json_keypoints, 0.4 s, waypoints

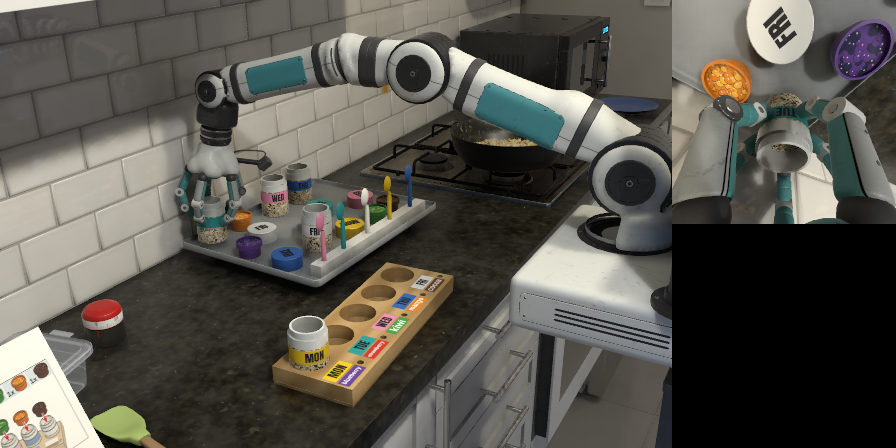R 822 120 86, 14 10 -99, 32 94 14, 52, tips 0 -35 146, 34 -11 147, 20 27 147, -20 27 146, -32 -11 146. Base. Camera -153 1090 616, 53 -76 -38, -83 -56 -4
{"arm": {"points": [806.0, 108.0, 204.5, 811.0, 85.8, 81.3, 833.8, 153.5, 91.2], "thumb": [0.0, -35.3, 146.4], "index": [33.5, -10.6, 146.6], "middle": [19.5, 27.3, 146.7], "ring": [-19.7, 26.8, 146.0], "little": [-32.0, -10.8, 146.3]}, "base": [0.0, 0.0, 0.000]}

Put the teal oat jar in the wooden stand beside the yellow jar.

{"arm": {"points": [691.7, 172.9, 262.1, 698.4, 158.1, 139.8, 711.5, 213.2, 147.1], "thumb": [0.0, -20.3, 140.4], "index": [13.3, -4.0, 137.0], "middle": [6.1, 8.7, 136.9], "ring": [-8.1, 11.4, 137.5], "little": [-12.7, -4.1, 137.5]}}
